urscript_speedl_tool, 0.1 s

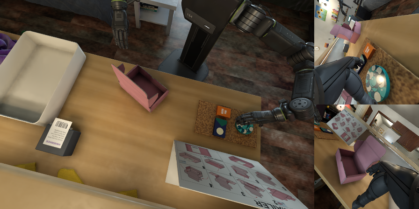R -106 541 487, 8 98 -18, -3 -18 -98, 77, tips 13 -6 105, 17 84 106, 3 85 106, -11 85 102, -23 84 88. L 497 668 125, -12 93 -36, 97 3 -23, 81, tips 13 22 97, 17 -100 98, 3 -101 99, -10 -101 96, -23 -97 79. Base. Camera 711, 6 95 31, 100 -6 0

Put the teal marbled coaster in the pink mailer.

speedl(in_tool([0.000, 0.000, 0.000, 0.00, 0.00, 0.00]), a=5) # right
rq_move(10) # right
set_thumb([0.000, 0.000, 0.000]) # right
set_index([0.000, 0.000, 0.000]) # right
set_middle([0.000, 0.000, 0.000]) # right
set_ring([0.000, 0.000, 0.000]) # right
set_little([0.000, 0.000, 0.000]) # right
speedl(in_tool([0.010, -0.001, 0.047, 0.00, 0.00, 0.00]), a=5) # left
rq_move(0) # left
set_thumb([0.000, 0.000, 0.000]) # left
set_index([-0.001, 0.012, 0.003]) # left
set_middle([0.000, 0.013, 0.004]) # left
set_ring([0.000, 0.000, 0.000]) # left
set_little([0.000, 0.000, 0.000]) # left
set_base([0.000, 0.000, 0.00])
